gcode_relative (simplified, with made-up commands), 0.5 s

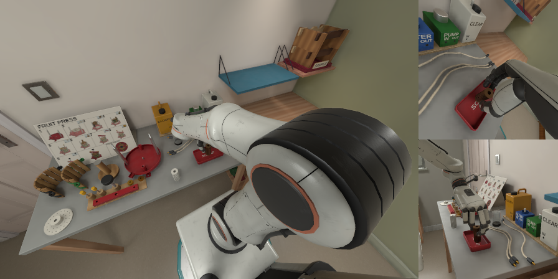R 421 -103 64, 0 0 -100, 25 -97 0, 42, tips 21 34 177, 34 97 178, 9 97 178, -14 60 82, -32 58 75. Camera 9 119 666, 57 -32 -76, -48 -88 0

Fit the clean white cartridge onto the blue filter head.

G91 G1 X-10.5 Y36.3 Z48.9 A0.2 B0.2 C1.5 S47.2
M100 (thumb) -0.9 1.9 0.0
M100 (index) 0.0 -1.2 0.0
M100 (ring) -1.3 -0.7 4.8
M100 (little) 1.4 -0.3 3.8
